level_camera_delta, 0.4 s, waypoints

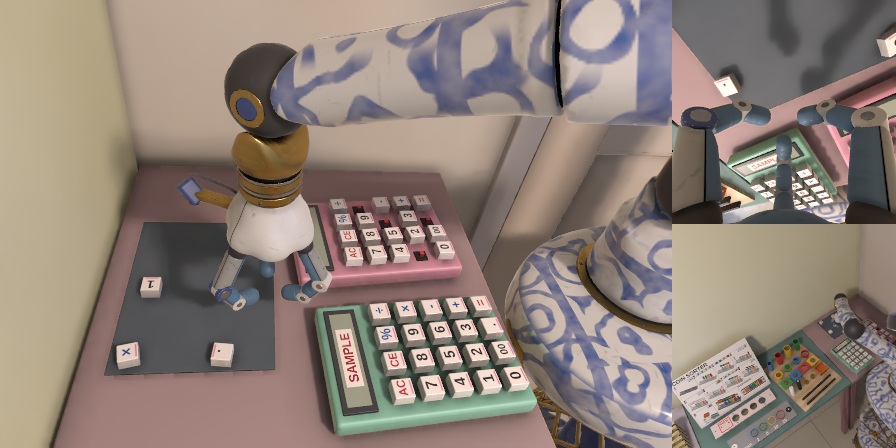R -28 448 376, 1 100 1, 76 -2 65, 31, tips 0 -24 133, 20 12 133, -20 12 132. Base. Camera 505, 7 67 74, 99 -11 0

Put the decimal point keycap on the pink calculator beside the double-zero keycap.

R465518444499469501501t500500500i500500500m499500500 B500500500
